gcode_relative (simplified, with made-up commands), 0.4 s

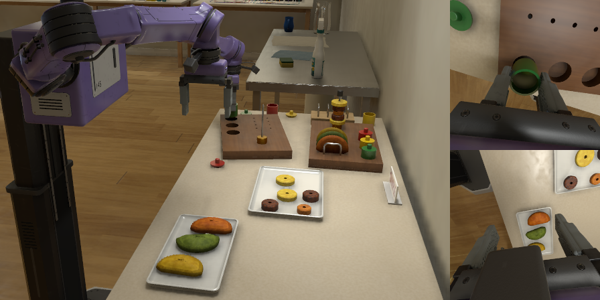R 445 -153 263, 0 0 -100, 100 0 0, 94. L 410 457 81, 1 0 -100, 19 -98 0, 45. Base. Camera 692 -1301 649, -16 91 -39, 98 17 1

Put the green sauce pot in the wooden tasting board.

T2 G91 G1 X0.2 Y0.3 Z-4.6 A0.0 B0.0 C0.0 S41.1
